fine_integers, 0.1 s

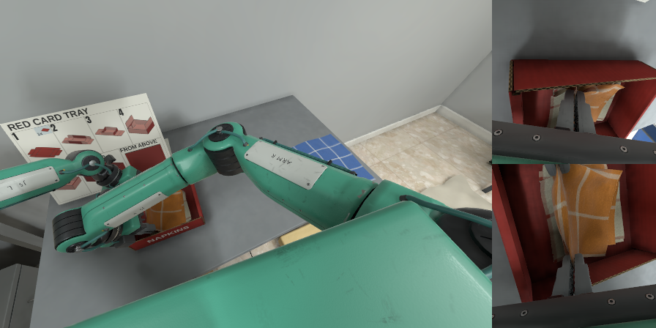R 417 194 913, 19 -40 -90, 5 -91 41, 4. L 539 199 913, -15 -42 -89, 6 -91 42, 3. Base. Head -19 53. Camera 127 -21 1519, 57 -20 -80, -32 -95 0
41736,19448,91317,27066,1281,2492,372,53895,19861,91322,26967,308,-2226,269,0,0,0,-3299,9183

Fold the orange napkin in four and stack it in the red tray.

41624,19829,89986,27072,1349,2510,279,54039,20239,90147,26883,253,-2198,406,-7,-9,-1,-3327,9185
